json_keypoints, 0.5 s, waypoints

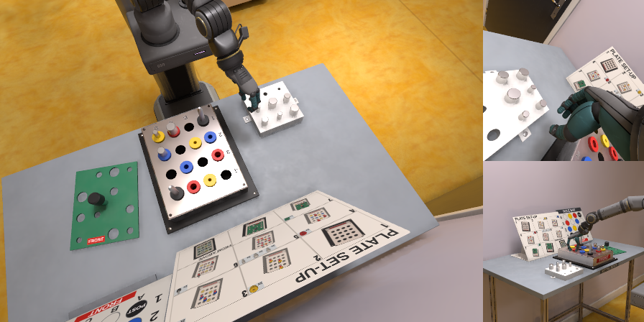R 562 148 107, 0 0 -100, 96 26 0, 23, tips 13 21 104, 17 57 106, 3 58 105. Base. Camera 925 -18 660, -35 13 -93, 39 92 -1
{"arm": {"points": [561.5, 148.3, 227.2, 540.9, 142.4, 107.2, 582.7, 153.8, 107.3], "thumb": [12.7, 21.4, 104.5], "index": [17.3, 57.1, 105.6], "middle": [3.2, 57.6, 104.9]}, "base": [0.0, 0.0, 0.000]}

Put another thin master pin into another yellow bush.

{"arm": {"points": [548.1, 190.0, 194.6, 527.2, 182.6, 74.7, 567.8, 197.2, 74.5], "thumb": [12.6, 21.6, 104.5], "middle": [3.2, 57.5, 104.9]}, "base": [-0.1, -0.1, 0.000]}
